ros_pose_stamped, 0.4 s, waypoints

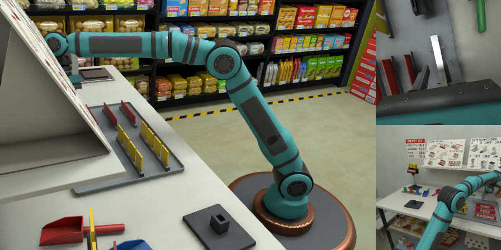R 688 -613 80, 12 32 -94, 93 -36 0, 44. Camera 1313 383 678, -70 -53 -48, -64 76 10
pose: {position: {x: 0.6879, y: -0.6132, z: 0.0797}, orientation: {x: -0.813, y: -0.556, z: -0.142, w: 0.099}}
gripper: {position: 0.0436}

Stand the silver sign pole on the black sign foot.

pose: {position: {x: 0.6927, y: -0.6027, z: 0.0481}, orientation: {x: -0.813, y: -0.556, z: -0.142, w: 0.099}}
gripper: {position: 0.0356}
